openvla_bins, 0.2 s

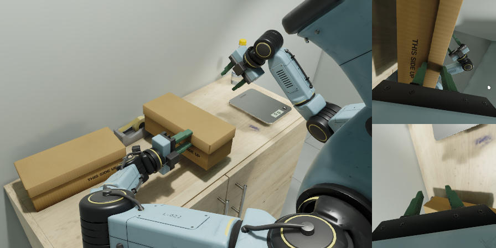R 154 -153 1128, -43 39 82, 57 82 -9, 55. L 4 45 980, 70 -40 60, 4 -81 -59, 35. Camera 782, 2 -79 -61

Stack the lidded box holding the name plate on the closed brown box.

128 128 128 128 128 128 128 120 104 104 128 117 119 58
